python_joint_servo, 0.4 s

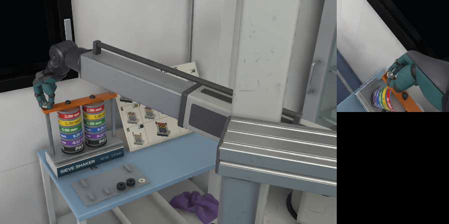R joints -74 96 319 -3 -59 5, 290 878 265, 0 0 -100, 35 94 0, 16, tips 15 32 121, 24 63 123, 6 62 123, -8 29 64, -17 31 57. Torso joints 679. Base. Camera -677 154 814, 86 26 -45, 30 -96 2
arm.servo_j([-1.295, 1.681, 0.319, -0.056, -1.030, 0.091])
arm.gripper.move(0.016)
arm.move_thumb(0.015, 0.032, 0.121)
arm.move_index(0.024, 0.063, 0.123)
arm.move_middle(0.006, 0.062, 0.123)
arm.move_ring(-0.008, 0.029, 0.064)
arm.move_little(-0.017, 0.031, 0.057)
torso.move(0.679)
base.move(0.000, 0.000, 0.000)

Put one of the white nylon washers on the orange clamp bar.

arm.servo_j([-1.295, 1.688, 0.320, -0.056, -1.039, 0.090])
arm.gripper.move(0.018)
arm.move_thumb(0.015, 0.031, 0.121)
arm.move_index(0.024, 0.066, 0.123)
arm.move_middle(0.006, 0.063, 0.123)
arm.move_ring(-0.008, 0.029, 0.063)
